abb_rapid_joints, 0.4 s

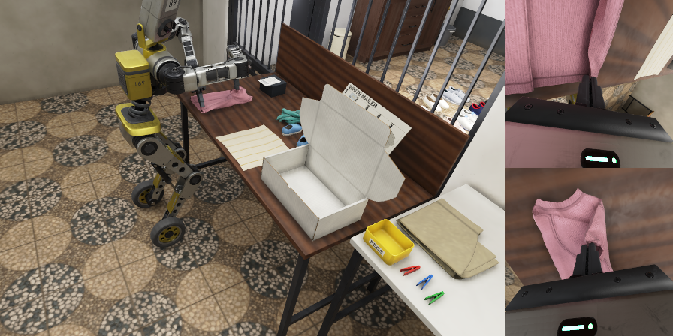R joints 93 7 -100 77 87 -83 72, 489 10 866, 12 -7 -99, -2 -100 7, 2. L joints 92 32 -118 133 -121 37 -69, 265 -14 816, 0 -56 -83, -1 -83 56, 2. Torso joints 344. Base. Camera -449 -1559 1824, 44 63 -64, 85 -52 8
T_ROB_R: MoveAbsJ [93.5,6.7,-99.7,77.4,87.3,-83.0,71.9], vmax, fine, tool0;
T_ROB_R: g_MoveTo 1.9;
T_ROB_L: MoveAbsJ [91.9,32.0,-118.2,133.1,-120.6,37.0,-69.0], vmax, fine, tool0;
T_ROB_L: g_MoveTo 2.1;
Set_torso [343.9];
Set_base [0.0,0.0,0.0];

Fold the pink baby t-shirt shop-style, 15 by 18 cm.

T_ROB_R: MoveAbsJ [91.7,0.3,-101.8,72.6,84.1,-82.8,74.5], vmax, fine, tool0;
T_ROB_R: g_MoveTo 0.6;
T_ROB_L: MoveAbsJ [88.7,36.6,-119.2,133.3,-124.7,31.8,-71.3], vmax, fine, tool0;
T_ROB_L: g_MoveTo 0.0;
